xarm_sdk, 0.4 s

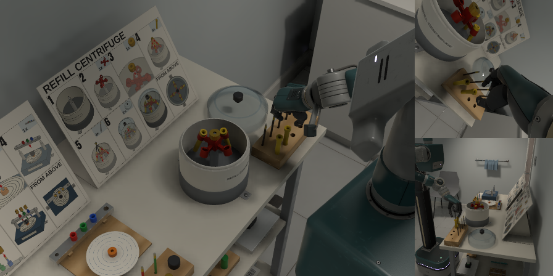R 483 -346 128, 11 -32 -94, 93 35 -1, 16, tips 15 25 124, 15 69 125, 7 43 74, -10 40 66, -21 39 59. Base. Camera -114 509 1169, 49 -47 -74, -68 -73 1
arm.set_servo_cartesian([483.0, -345.5, 128.4, -179.7, 19.6, 110.9])
arm.set_gripper_position(141)
arm.move_thumb(15.0, 25.1, 124.3)
arm.move_index(15.2, 68.9, 125.2)
arm.move_middle(6.5, 43.1, 73.6)
arm.move_ring(-9.9, 40.3, 66.2)
arm.move_little(-21.5, 39.1, 59.3)
base.move(0.0, 0.0, 0.0)

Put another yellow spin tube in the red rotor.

arm.set_servo_cartesian([483.6, -345.6, 100.5, -179.7, 19.6, 110.9])
arm.set_gripper_position(82)
arm.move_thumb(15.0, 30.1, 124.3)
arm.move_index(15.2, 64.8, 125.2)
arm.move_middle(6.5, 43.2, 73.8)
arm.move_little(-21.3, 39.1, 59.4)
